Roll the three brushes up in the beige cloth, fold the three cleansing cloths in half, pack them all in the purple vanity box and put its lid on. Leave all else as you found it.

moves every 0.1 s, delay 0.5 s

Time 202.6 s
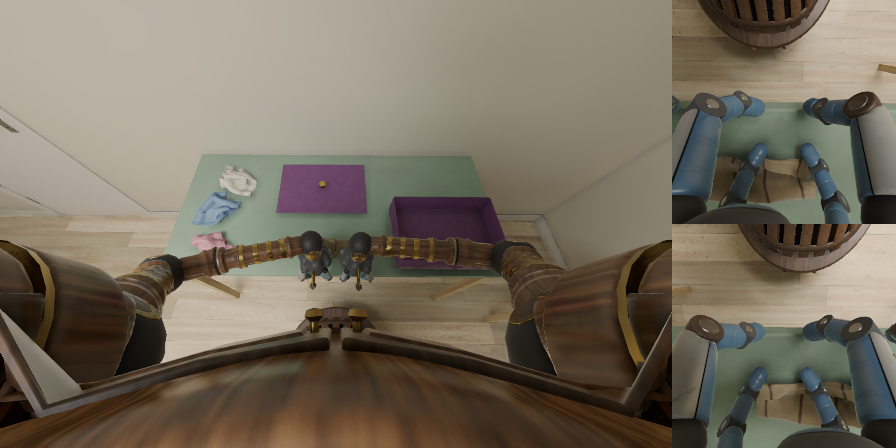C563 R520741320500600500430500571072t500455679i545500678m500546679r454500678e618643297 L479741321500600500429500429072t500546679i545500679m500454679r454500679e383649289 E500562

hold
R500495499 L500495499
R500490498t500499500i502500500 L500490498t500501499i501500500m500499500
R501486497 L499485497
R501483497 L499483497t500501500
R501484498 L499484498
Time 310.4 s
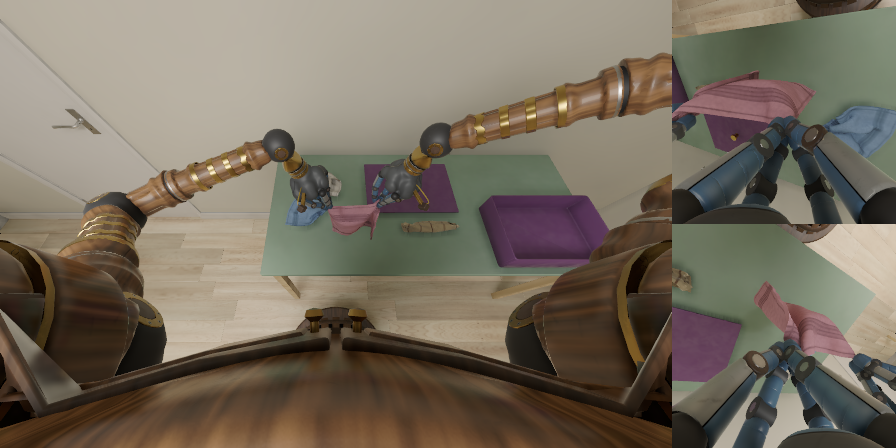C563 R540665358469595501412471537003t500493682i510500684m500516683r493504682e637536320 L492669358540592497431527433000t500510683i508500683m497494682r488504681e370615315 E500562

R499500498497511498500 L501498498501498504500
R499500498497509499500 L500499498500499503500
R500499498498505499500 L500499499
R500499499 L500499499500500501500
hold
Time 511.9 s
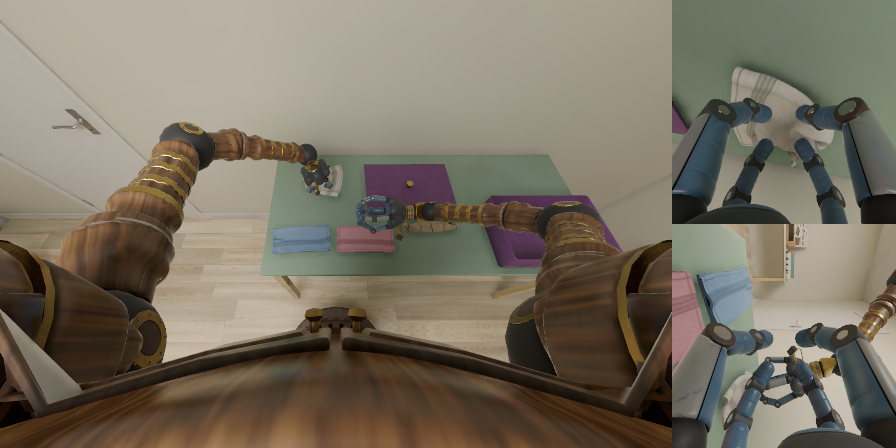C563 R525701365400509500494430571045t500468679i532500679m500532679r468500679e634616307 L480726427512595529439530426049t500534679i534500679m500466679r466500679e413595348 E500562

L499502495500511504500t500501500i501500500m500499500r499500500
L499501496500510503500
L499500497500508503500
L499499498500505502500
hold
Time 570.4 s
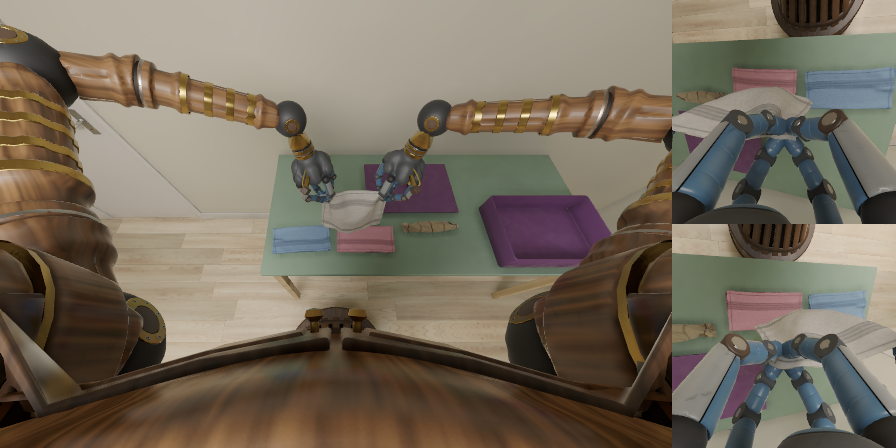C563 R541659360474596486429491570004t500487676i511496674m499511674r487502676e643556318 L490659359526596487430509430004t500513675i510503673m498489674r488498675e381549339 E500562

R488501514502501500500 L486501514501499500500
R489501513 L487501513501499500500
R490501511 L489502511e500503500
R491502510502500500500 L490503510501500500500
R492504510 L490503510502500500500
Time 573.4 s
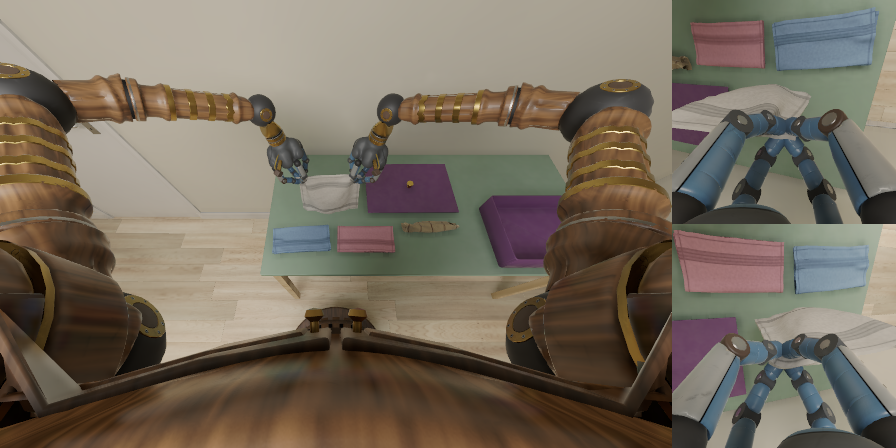C563 R521671388474596493430486570004t500487676i511496674m499511674r487502676e620567337 L465671388526596493431513429004t500513675i510503673m498489674r488498675e373558334 E500562

hold
hold
hold
hold
hold
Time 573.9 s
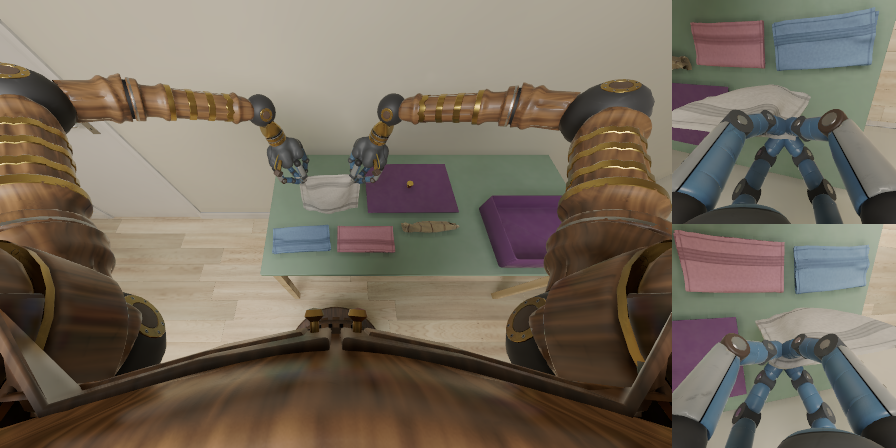C563 R521671388474596493430486570004t500487676i511496674m499511674r487502676e620567337 L465671388526596493431513429004t500513675i510503673m498489674r488498675e373558334 E500562

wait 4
R500501499 L500501499
R500502499 L500503499
R500505499 L500505499
R501507499 L500507499
R501510499 L501510499
R501511500 L501511500
R500512500 L500512500
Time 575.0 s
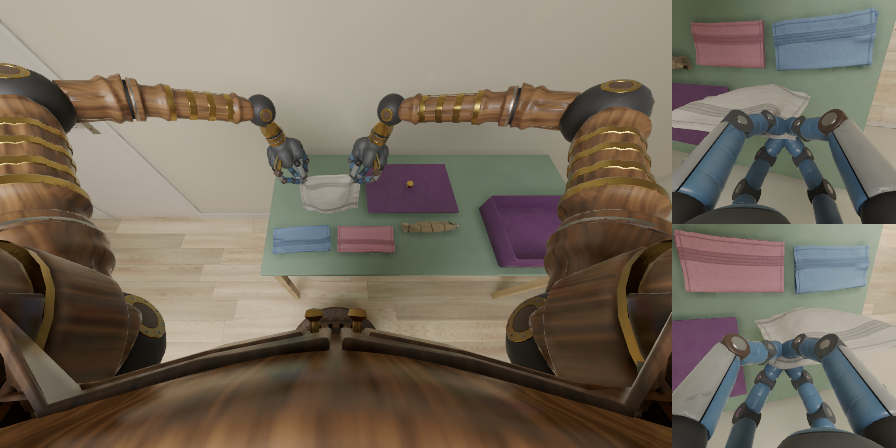C563 R521671389474596493430486570004t500487676i511496674m498511674r487502676e620567337 L465671388526596493431513429004t500513675i510503673m498489674r488498675e373559334 E500562

R500512500 L500512500
R500512500e492508504 L500512500
R500512500 L500511500
R500511500 L500511500
R500510500 L500510500
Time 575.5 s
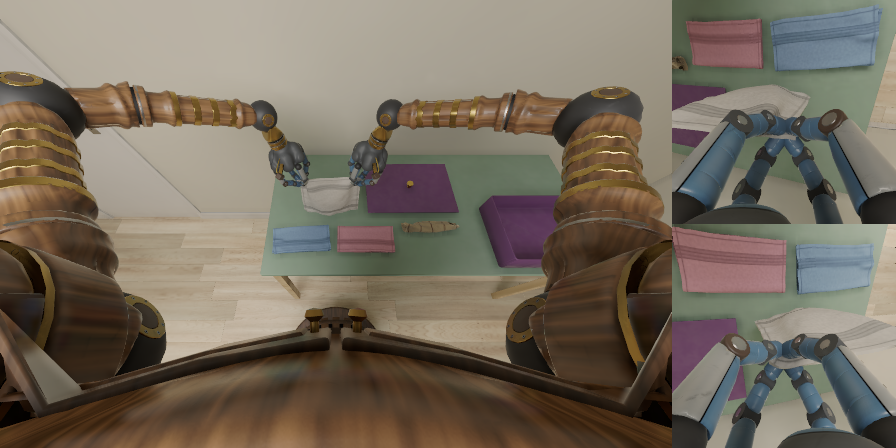C563 R521676389474596493430486570004t500487676i511496674m499511674r487502676e620571338 L465676388526596493431513429004t500513675i510503673m498489674r488498675e373562334 E500562

R500507502 L500508502
R500506502 L500506503
R500506503 L501506503
R500506504 L500506503e508506505
R500505505 L500505505
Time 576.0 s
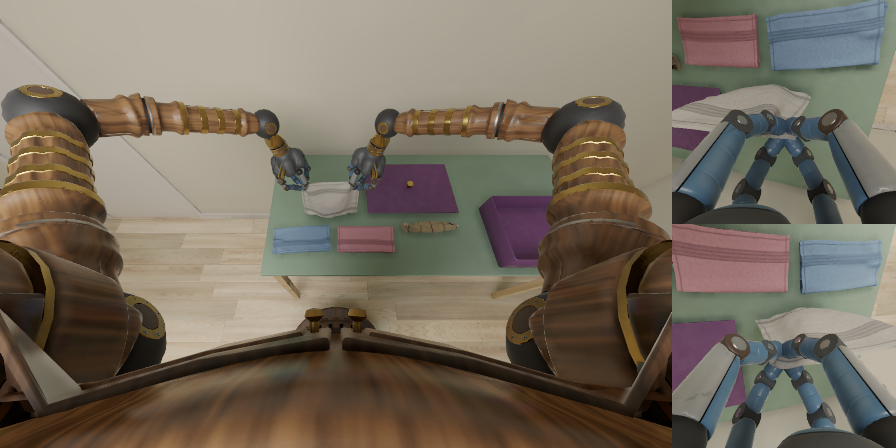C563 R521684389474596493430487570004t500487676i511496674m499511674r487502676e618575338 L465684389526596493431513429004t500513675i510503673m498489674r488498675e375568335 E500562

R501505506 L500504506
R501505507 L500505506
R500505507 L500505507
R499505506 L501505507
R500505506 L500505507
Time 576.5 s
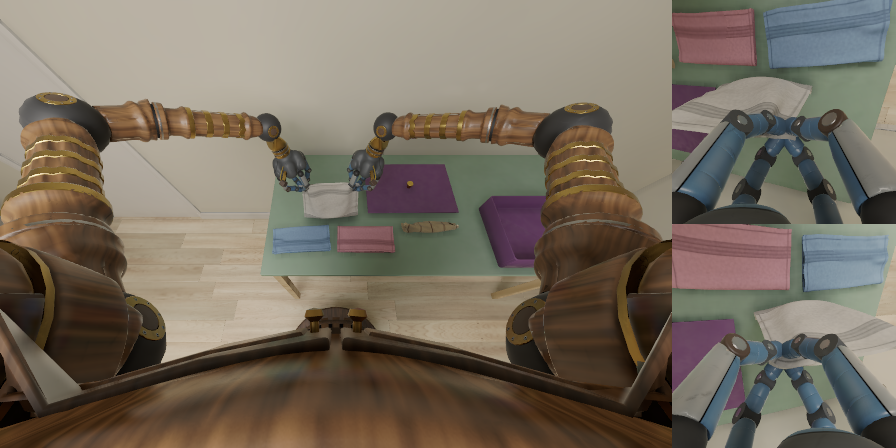C563 R521688392474596493430486570004t500487676i510496674m498511674r487502676e616578339 L465688391526596493431513429004t500513675i510503673m498489674r488498675e376571336 E500562

R500505507 L500505506
R500505507e490504505 L500505506
R500505507 L500506507
R501505507 L500506507
R500505507 L501505507e510506505
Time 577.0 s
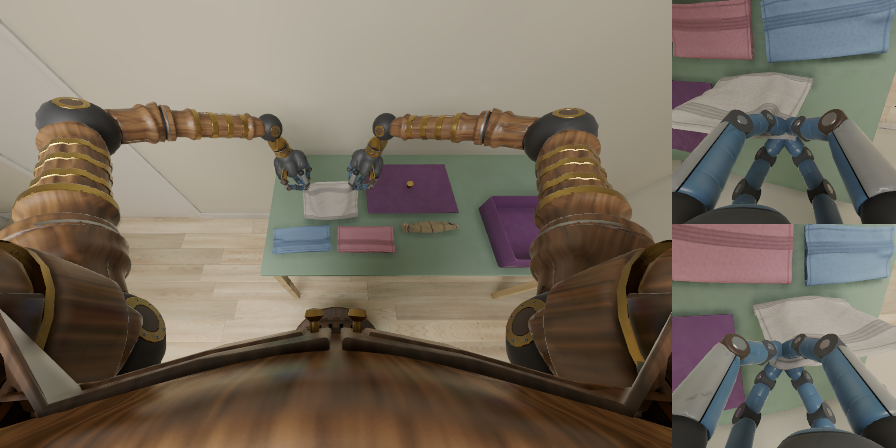C563 R521691396474596493430487570004t500487676i510496674m498511674r487502676e614582339 L465691395526596493431513429004t500513675i510503673m498489674r488498675e379574337 E500562

R500506507 L501505507
R500506507 L500505508
R501506508 L499506508
R500505508 L500506508
R500505508 L500506508
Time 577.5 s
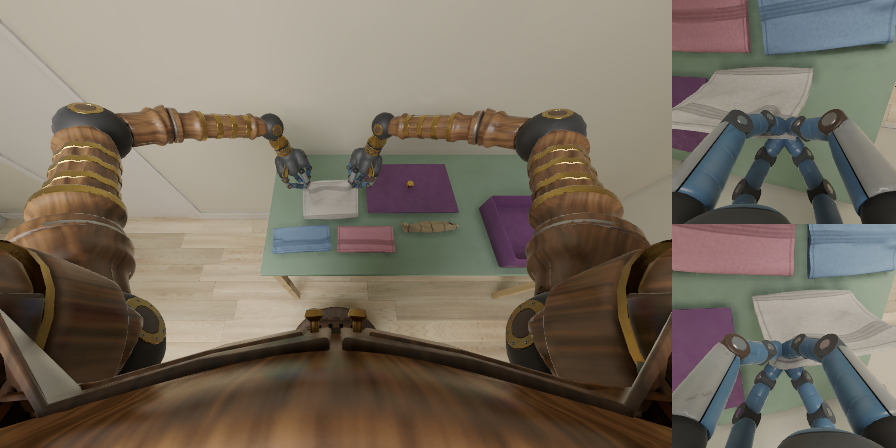C563 R521694400474596493430486570004t500487676i510496674m498511674r487502676e611583341 L465694400526596493431513429004t500513675i510503673m498489674r488498675e381578338 E500562

R500506508 L500506507
R501506508 L500505507
R501506508 L500505508
R500505507 L501505508
R499505507e486504504 L501505508
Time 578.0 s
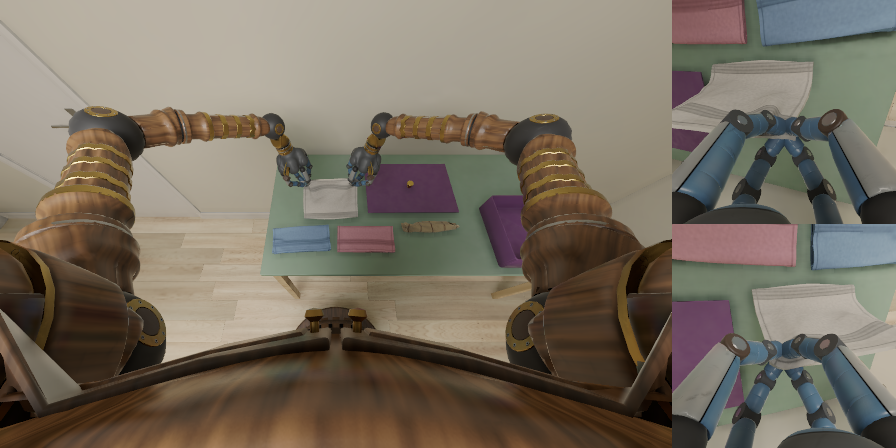C563 R521697405474596493430486570004t500487676i510496674m498511674r487502676e607587342 L465698405526596493431513429004t500513675i510503673m498489674r488498675e385581340 E500562

R500505508 L500505508
R500505508 L499506508
R500506507 L500506507
R500506508 L501506507e515508505
R501506508 L500506508e516508505
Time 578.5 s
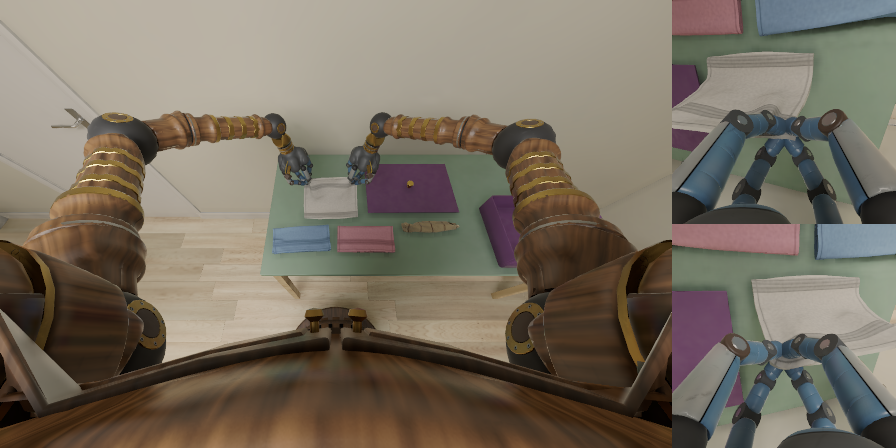C563 R521701410474596493430486570004t500487676i510496674m498511674r487502676e603590343 L465701409526596493431513429004t500513675i510503673m498489674r488498675e389585341 E500562

R500506508 L500506509501500500500e516510504
R500507509 L500506509
R500508510 L500507510
R500507510 L500508510
R500507510 L501507510
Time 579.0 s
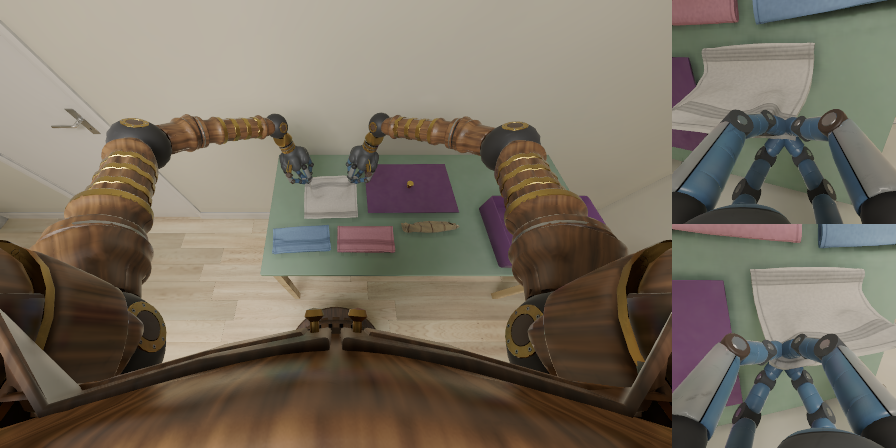C563 R521705415474596493430486570004t500487676i510496674m498511674r487502676e597593344 L465705414526596493431513429004t500513675i510503673m498489674r488498675e394589342 E500562

R500507509 L500507509
R500507509502500500500 L501507509501500500500
R500506509 L500506509
R500506508 L500506508
R500506507 L500506507
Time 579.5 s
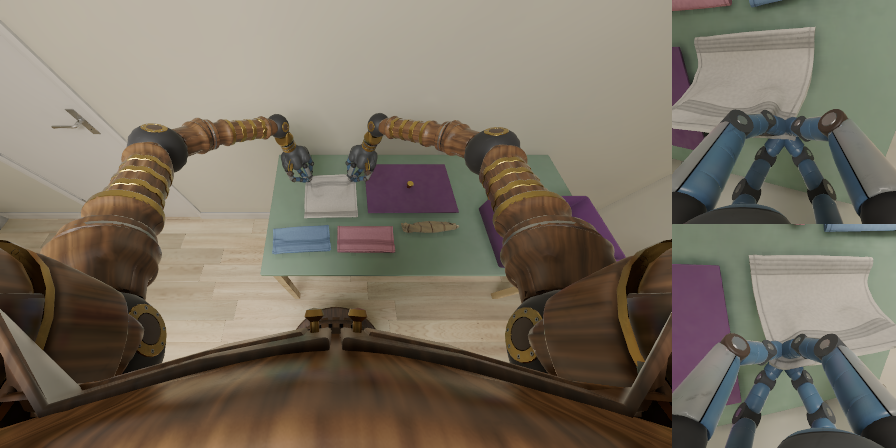C563 R521710421474596492430487570004t500487676i510496674m499511674r487502676e590597345 L465710420526596493431514429004t500513675i510503673m498489674r488498675e400594344 E500562

R500505506501501499500 L500505507
R500504506 L501504506
R500504504 L500504504501499501500
R501503502 L500503502
R501501501 L500501501501500500500
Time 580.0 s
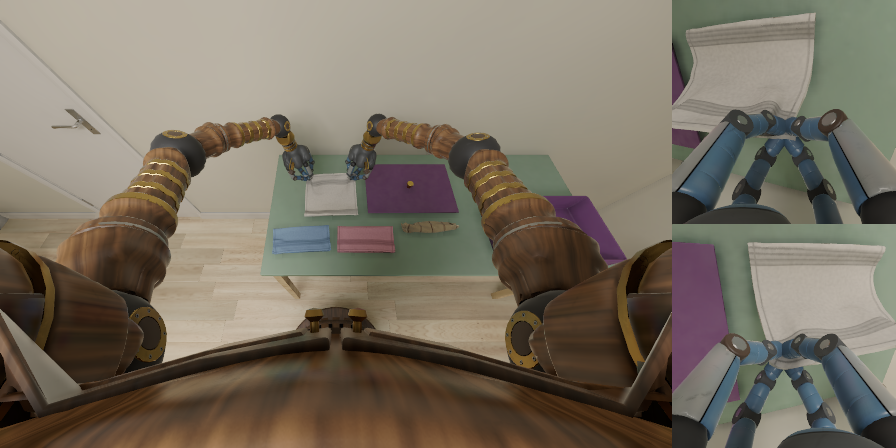C563 R521714427474596493430486570004t500487676i510496674m499511674r487502676e582602345 L465714426526596493431514429004t500513675i510503673m498489674r488498675e408599345 E500562

R501499501 L500499501
L501499499501500500500
hold
L500498498
hold
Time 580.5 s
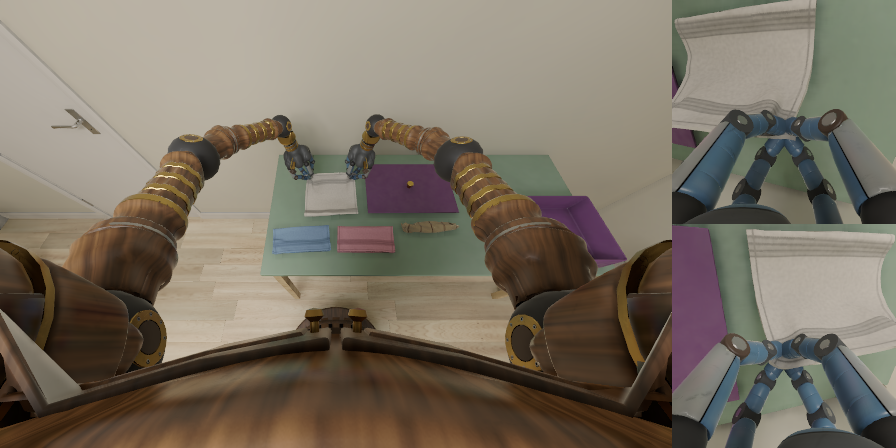C563 R521717430474596494430486570004t500487676i510496674m499511674r487502676e575604346 L465718430526596494431514429004t500513675i510503673m498489674r488498675e415602345 E500562

hold
hold
R500498497 L501498497
R500497496
hold
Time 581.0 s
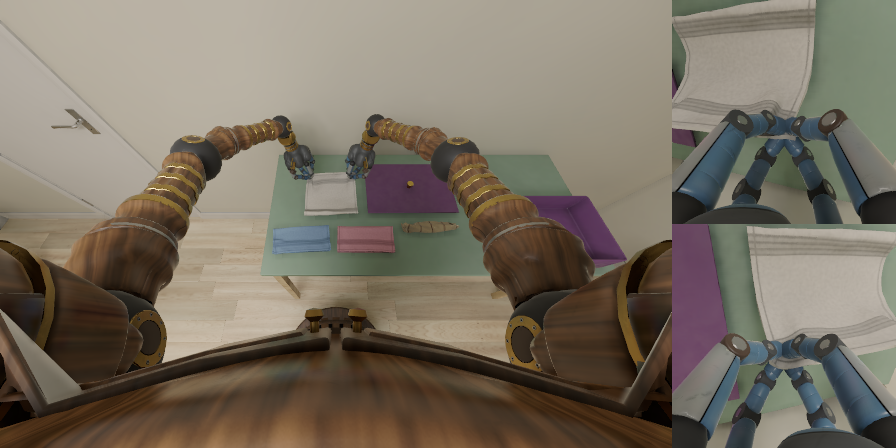C563 R521718431474597494430486570004t500487676i510496674m499511674r487502676e573605346 L465718430526596495431515429004t500513675i510503673m498489674r488498675e415602345 E500562

hold
hold
hold
L501498498
hold
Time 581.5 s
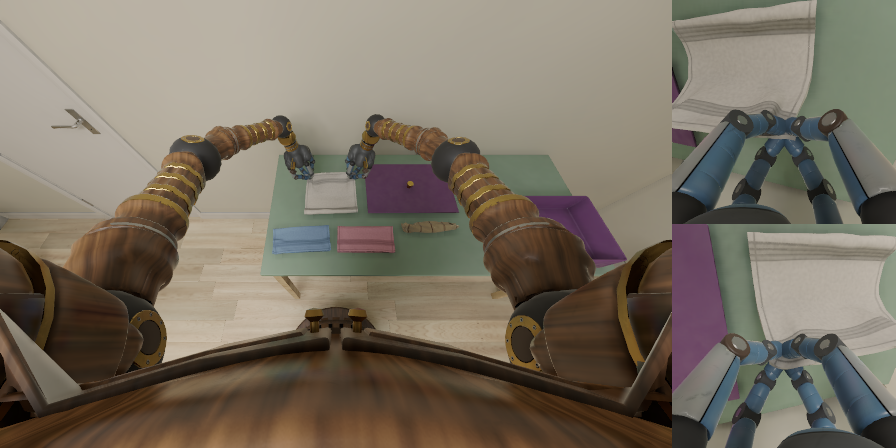C563 R521718431474597494430486570004t500487676i510496674m499511674r487502676e574604346 L465718430526596495431515429004t500513675i510503673m498489674r488498675e415602345 E500562

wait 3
R500498499502500500500 L500498499501500500500
R500498500 L500498500502499500500
R501498503503501500500 L500498502503499500500
R500498504504501501500 L499498505504499500500
R500498506504501501500 L500498507504499500500
R500498507504501500500 L501498508504499500500e512500503
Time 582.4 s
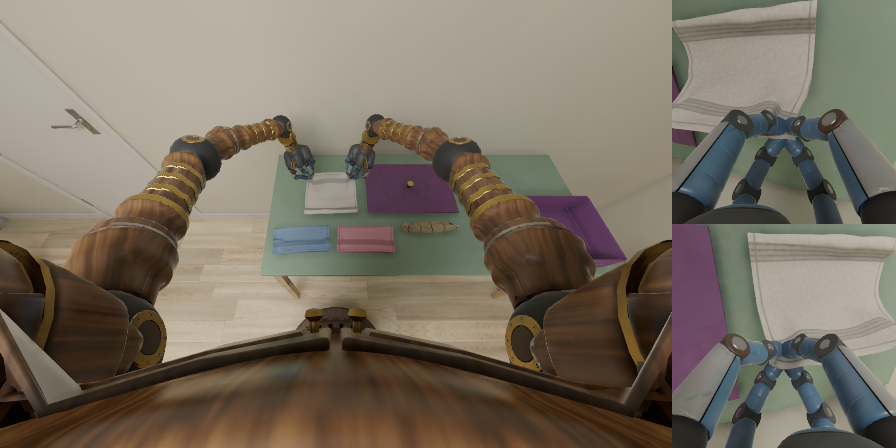C563 R521717431474597495430485570004t500487676i510496674m499511674r487502676e574604346 L465718430526596495431515429004t500513675i510503673m498489674r488498675e415602345 E500562

R500498508505501500500 L501498508505499500500e510500503
R501498509505501500500 L499497509505499500500
R501498508504502500500 L500498508504499500500
R499498507504502500500 L500499508504499500500
R500498507505501500500e491500502 L500498507505498500500
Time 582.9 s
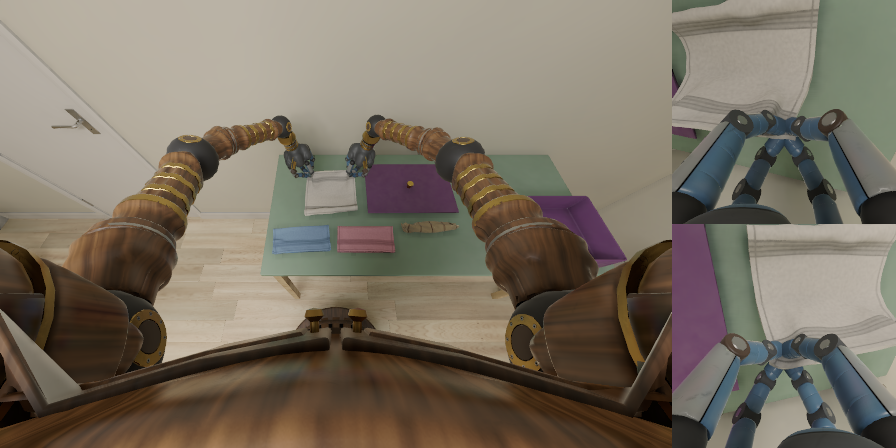C563 R521717435474596501431481570004t500487676i510496674m499511674r487502676e576604346 L465718434526596501432519429004t500513675i510503673m498489674r488498675e414602345 E500562

R500498506505501500500 L500498505505498500500
R500497503504501500500 L500498503
R501498500 L500498501502500500500
L501498499502500500500
R500499498501500500500
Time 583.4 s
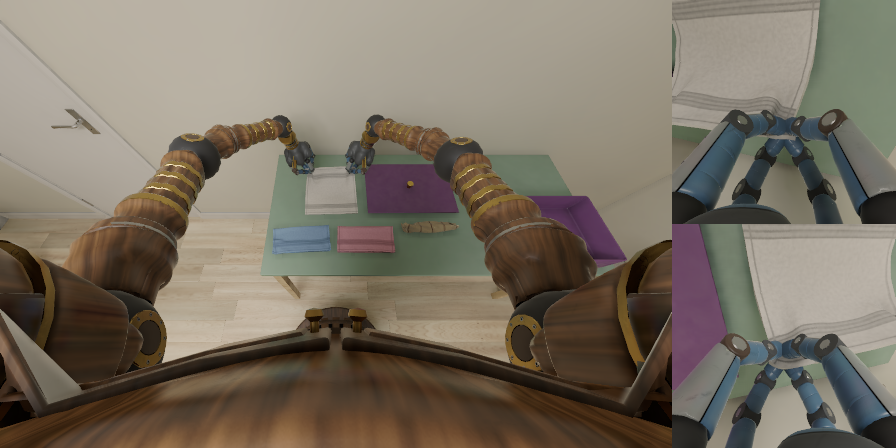C563 R521717440474596509433476570004t500487676i510496674m499511674r487502676e575604346 L465717440526596509434524429004t500513675i510503673m498489674r488498675e415601345 E500562

hold
hold
hold
hold
hold
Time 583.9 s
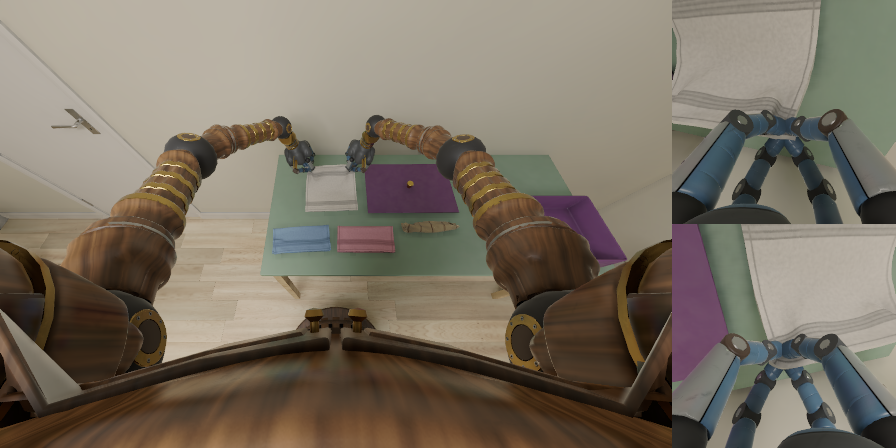C563 R521717443474596513434473570004t500487676i510496674m499511674r487502676e576603346 L465717442526596514435528430004t500513675i510503673m498489674r488498675e413601345 E500562

R500498496 L500499497
R500498495 L500499495501500500500
R500498493501501500500 L501498493
R501498491502501500500 L501498491501499500500
R501498490 L501498489502499500500
R501498488501500500500 L501498488
R501498487501500500500 L500498486501500500500i483497489
R501499486502500500500 L500499485501500500500e493496499
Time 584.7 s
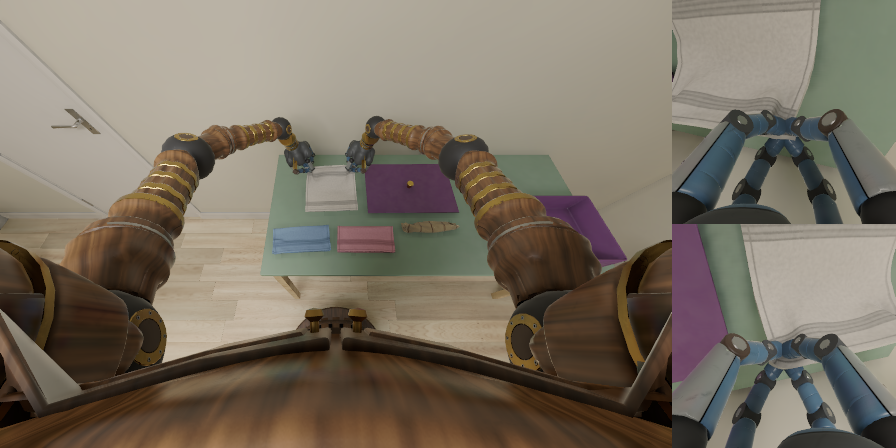C563 R521717442474596514434472570004t500487676i510496674m499511674r487502676e577603346 L465717441526595514435528430004t500513675i510503673m498489674r488498675e412600345 E500562

R501499485 L501499485501500500500
R500499485501500501500 L501499485502500500500
R501499486502501501500e508497499 L501498485
R501499486 L501499484501499500500
R501499487501500500500 L501499486501499500500
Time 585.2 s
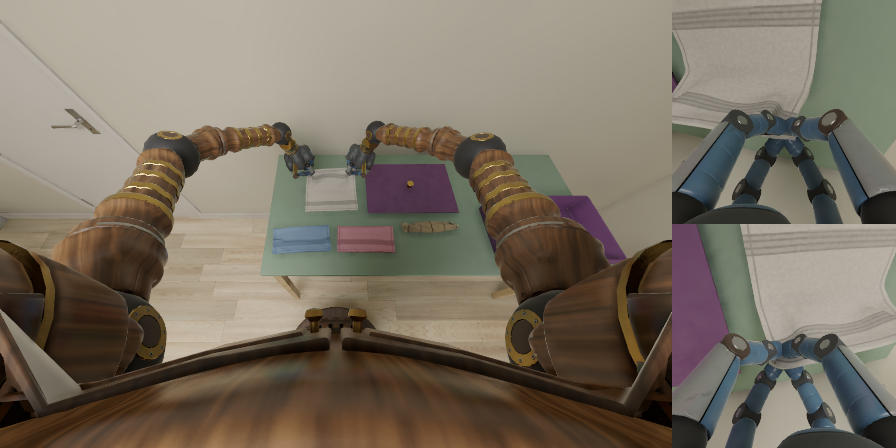C563 R521717437475595517434471569004t500487676i510496674m499511674r487502676e586601345 L465717436526595517435530430004t500513675i510503673m498489674r488498675e404598344 E500562

R500500487501500500500 L501500487501500500500
R501500489502500500500 L500500488502500500500
R501500490503501500500 L500500488503499500500
R500501489503501500500 L501501489503499500500e498497500
R500502489502501500500 L501502489502500500500e501498501
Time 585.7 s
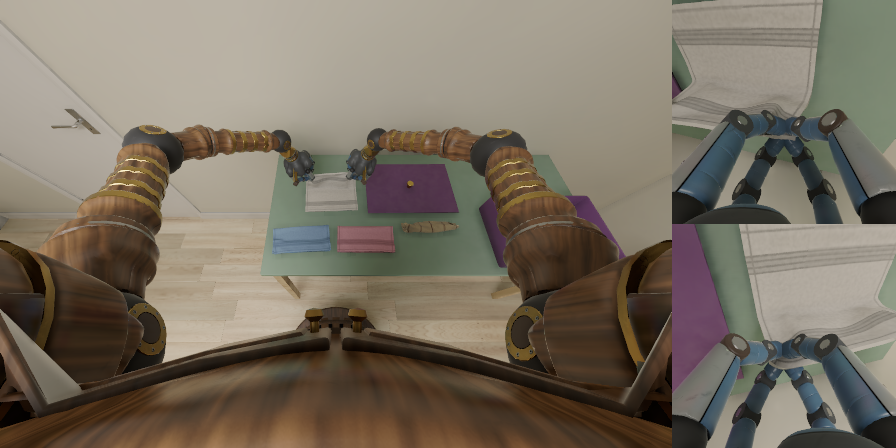C563 R521717430474595520435468569004t500487676i510496674m499511674r487502676e594597344 L466717428525595520436532430004t500513675i510503673m498489674r488498675e397593343 E500562

R501503489502500500500 L500503488502500500500e498503498
R501503490503500500500 L501504488503499500500e495508495
R500504489503501500500 L500505488503499500500e494512494
R500505489503501500500 L501504488503499500500e495513494
R501505490504501500500 L501505489504499500500
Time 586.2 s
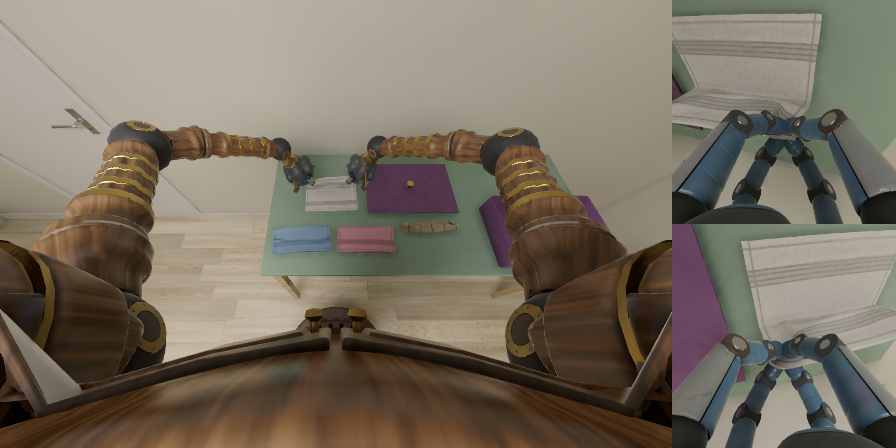C563 R521718425475594524436465568004t500487676i510496674m499511674r487502676e599595343 L466718423525594524437535431004t500513675i510503673m498489674r488498675e393590342 E500562

R501505490504501500500e502503498 L501506489504499500500
R501506490503501500500 L501506489503499500500
R500506490503501500500 L500505490503499500500
R500506491503501500500 L500506490503499500500
R500506491503501500500 L501506490503499500500e498509495
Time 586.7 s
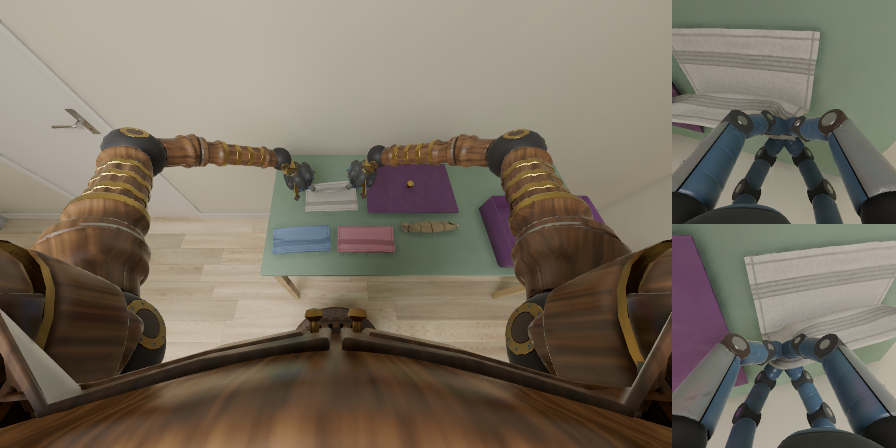C563 R522721420475592530437462567004t500487676i510496674m499511674r487502676e602595341 L466721418525592530438538432004t500513675i510503673m498489674r488498675e389592339 E500562

R501506492504501500500 L501506490504499500500
R500506492504501501500 L500506492504499500500
R500506492504500500500 L501506491503499500500
R500506493503501500500 L501506492503499500500
R500507493503501500500e500513494 L500507492504499500500
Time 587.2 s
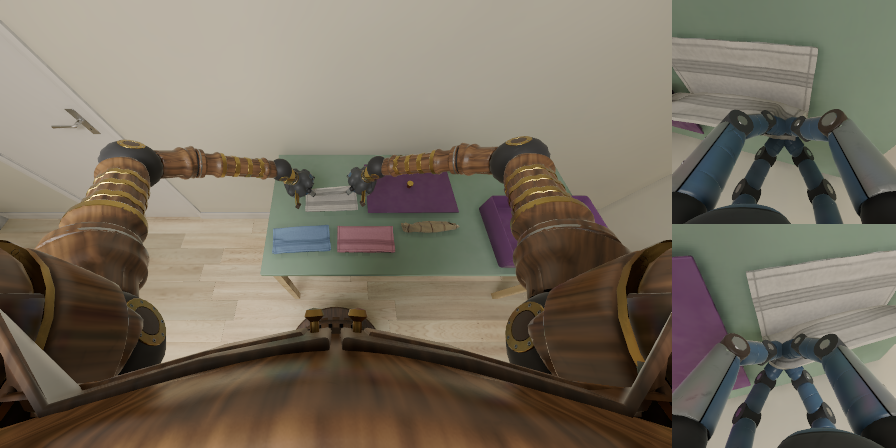C563 R522724416476590535438458566004t500487676i510496674m499511674r487502676e605598339 L466725413524590535439542433004t500513675i510503673m498489674r488498675e385597335 E500562

R500508493504501500500e501514492 L500508492504499500500
R500509492505501500500e501517491 L500508492504499500500
R501509493505501500500e501518490 L500508492505499500500
R500509492504501500500e500518489 L501509492504499500500
R500508493504501500500 L500509493504499500500
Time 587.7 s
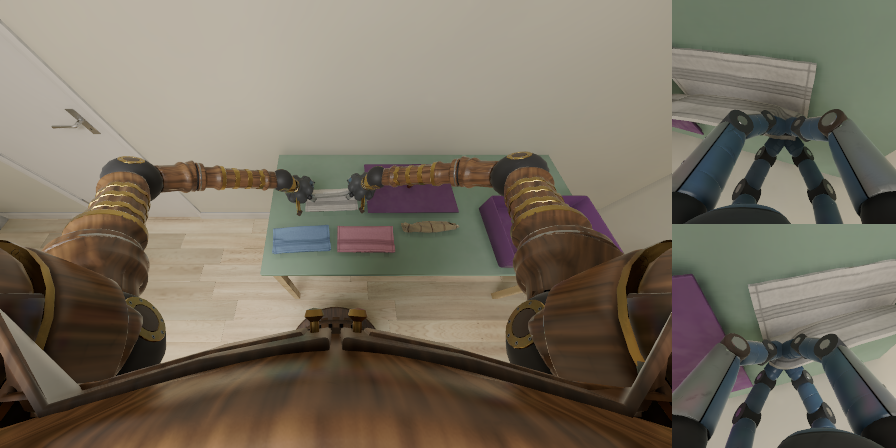C563 R522728413476588541439453564004t500487676i510496674m499511674r487502676e609605335 L466728409523588541440546435004t500513675i510503673m498489674r488498675e382604331 E500562

R500509493504501500500 L501509493504499500500
R500509494504501500500 L501509493504499500500
R500507495504501500500 L500507494504499500500
R500506495504501500500 L500506494504499500500
R500505495504501501500 L500505495504499500500
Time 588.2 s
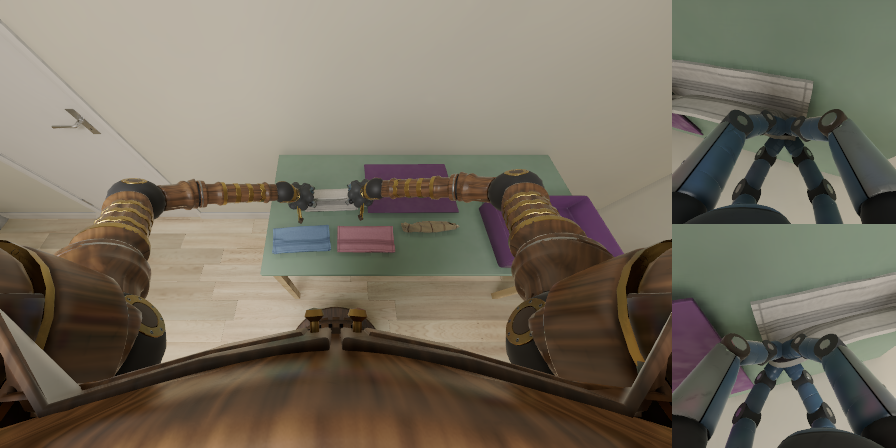C563 R522733410477585548440449562004t500487676i510496674m499511674r487502676e611614329 L466733406523585548441551438004t500513675i510503673m498488674r488498675e379614323 E500562

R500504496503501501500 L501504496503499500500
R500503497503501500500 L501503497503499500500
R500502498 L500502498
R500501498 Le502502500
L500499499501500500500
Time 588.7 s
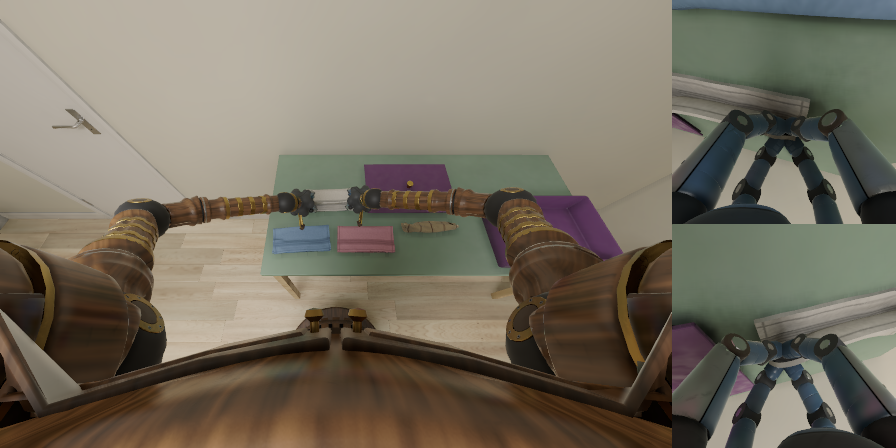C563 R522738408478581554441445559004t500487676i510496674m499511674r487502676e611623323 L466738404522581554442555440004t500513675i510503673m498488674r488498675e379624316 E500562

L500499499
hold
hold
hold
R500500500 L500500499
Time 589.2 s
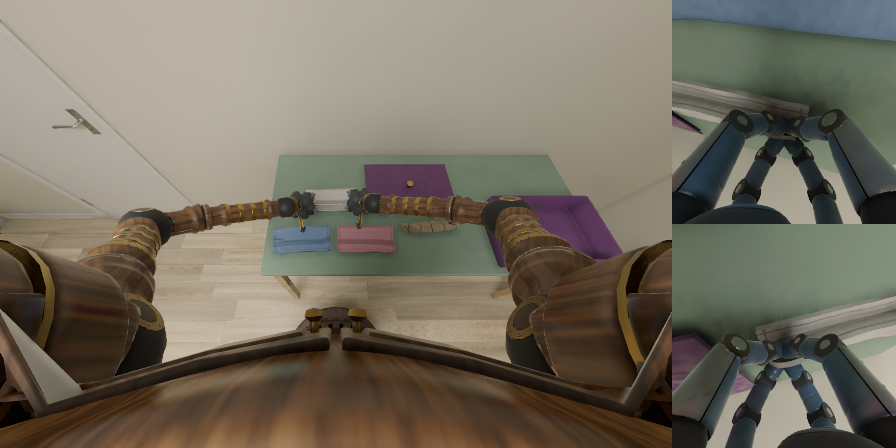C563 R522739407478579557442443558004t500487676i510496674m499511674r487502676e611627319 L466739403521579557443557441004t500513675i510503673m498488674r487498675e379628312 E500562

hold
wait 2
R501500498501500500500 L500500498
R500500496 L500500496501500500500
R500500494501501500500 L500500494
R500500494 L500500493501499500500
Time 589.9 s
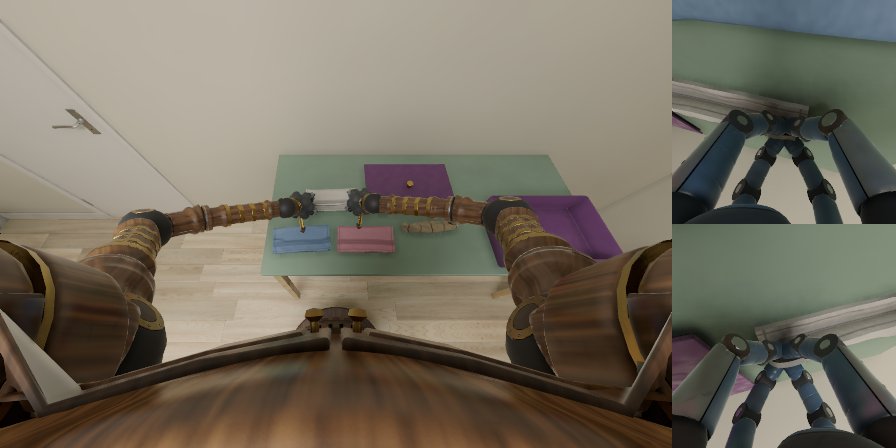C563 R522739407478579557442443558004t500487676i510496674m499511674r487502676e611627319 L466739403521579557443558442004t500513675i510503673m498488674r487498675e379629311 E500562

R500500494501500500500 L501500494e501502499
R501500495 L501500496501500500500
R501500497501500500500 L500499498
hold
hold
hold
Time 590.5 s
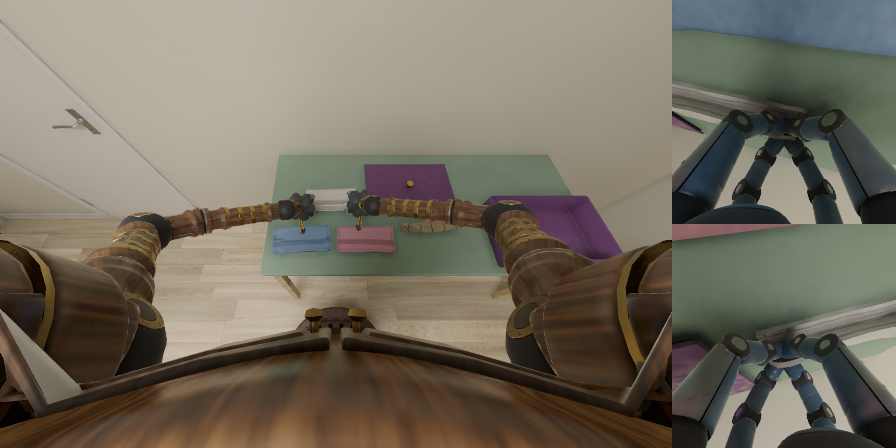C563 R522740406479579558442442558004t500487676i510496674m499511674r487502676e612629317 L466740401521579558443558442004t500513675i510503673m498488674r487498675e378630309 E500562

hold
hold
R500499499
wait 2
Rt500510494i486504492m501486491r517498489 Lt500490494i486497492m502516490r517502490
Rt500507496i490504495m501490494r513498492 Lt500492496i489497494m502513492r514502492
Rt500506497i492504496m501491495r511498493 Lt500493496i491497495m502511493r512502493
Rt500500499i499504499m501498499r504498497 Lt500499499i498497499m502504498r505502497
Rt500495502i507504503m501506503r495498501 Lt500505502i507497503m502494502r496502502
Rt500493503i510504504m501509504r493498503 Lt500507503i510497505m502492504r493502503
Rt500493503i510504504m501509504r492498503 Lt500507503i510497505m502491504r492502504
Rt500494502i506501503m501506502 Li507499503
Rt500492502i505500501m501505501r495500501 L500500499t500508502i505500501m500495501r495500501
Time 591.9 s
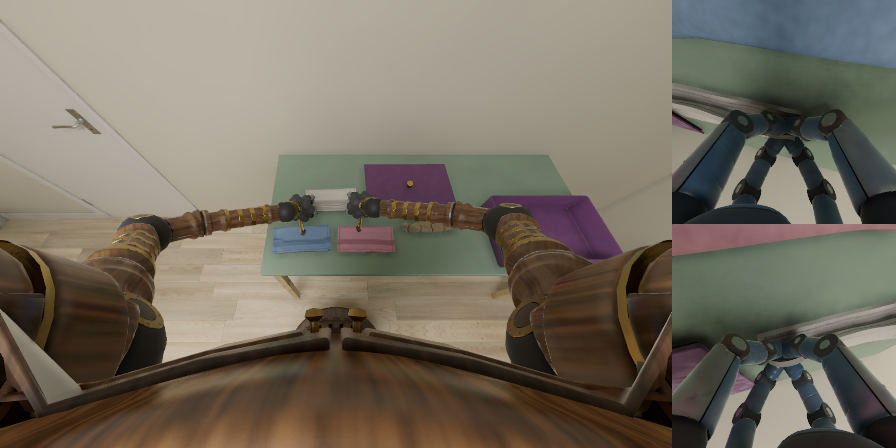C563 R522740405479578559442442557005t500487676i511496674m499511675r487502676e612630316 L466740400521578559443559443005t500513676i510503674m498488675r487498675e378630309 E500562

Rt500491502m500503500r497500500 Lt500508502
Ri502500500 Lt500509502m500499499
Rt500492503 Lt500509503
Rt500491503 Lt500510503m500499500r499500500
R501500498 L499500498
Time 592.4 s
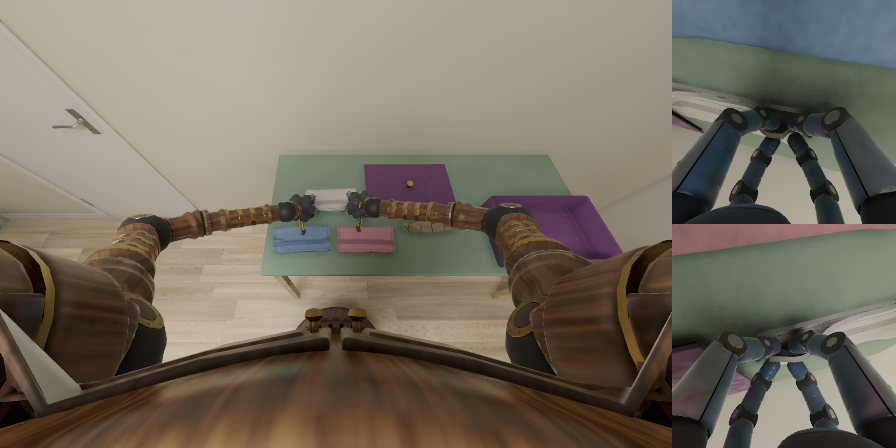C563 R522740405479578559442442557021t500481678i521501679m500521679r479500679e612630316 L467740401521578559443559443020t500519678i521500679m500479679r479500679e378630309 E500562

R502499498t500490504i501500500m500501500r499500500 L499499497t500511504i501500500r499500500
R502498497 L498498497m500499500
R502497496t500490504i502500500m500502500r498500500 L498497496t500511504i502500500m500498500r499500500
R503496496 L498496496t500510504m500499500r499500500
R504495495t500491503m500502500r498500500 L498496495t500509504m500498500r498500500
R503495494t500493502e504495502 L497495494t500507503
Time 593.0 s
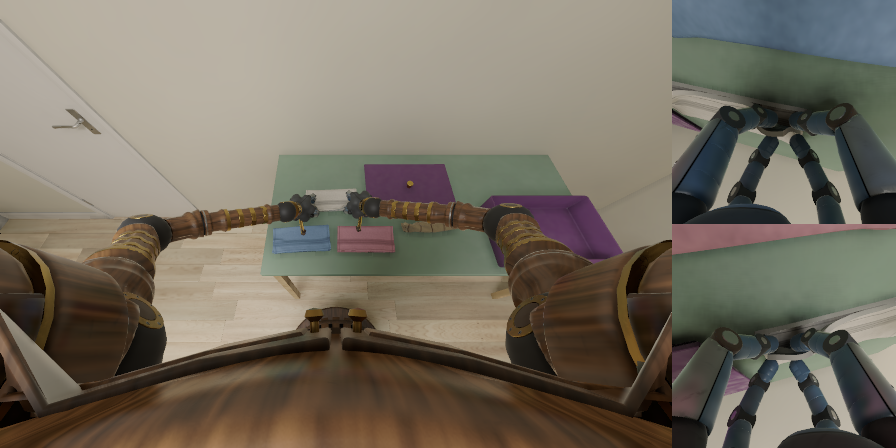C563 R522739405479578559442441557028t500477678i524500679m500524679r476500679e612630316 L467739400521578559443559443027t500523677i524500679m500476679r476500679e378630309 E500562

R503493493t500495501i501500500 L497493492t500506502i501500500r498500500
R503491491t500497500r499500500 L497491490t500504501m500499500
R503490490t500501499i502500500m500501500r499500500 L496490490t500502500i502500500m500499500
R503489491t500505498r499500500 L497489491t500495498m500499500r499500500
R503489492t500505498i502500500m500502500r498500500 L498489492i502500500m500498500r498500500
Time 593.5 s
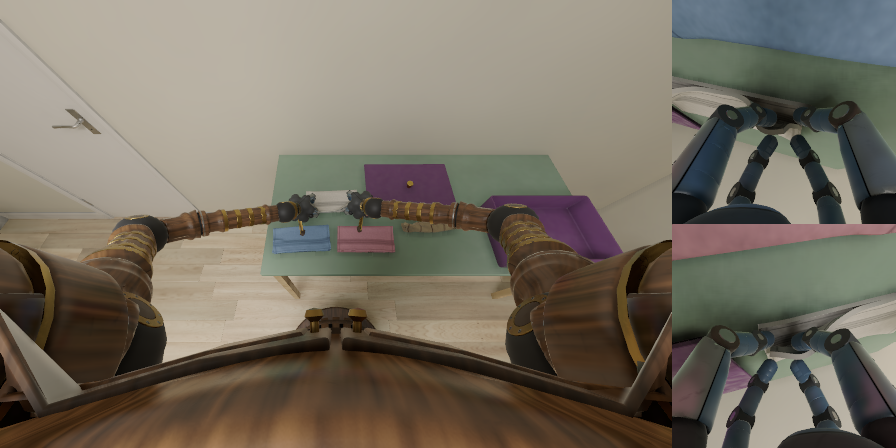C563 R523737403479578559442442557038t500469681i526500679m500526679r474500679e614629315 L466737399521578559443559443037t500530680i526500679m500474679r474500679e376630308 E500562

R502490494t500504499 L498490494t500495498
R501490497499500500500i502500500m500502500r498500500 L500489497499500500500t500498499i502500500m500498500
R500488501497499500500 L500489501497501501500r499500500e500483516
R499487504495499499500t500499500i502500500m500502500r498500500 L501488504495501501500t500501500i502500500m500498500r498500500e502476524
R499487506494499499500 L501486507494501501500
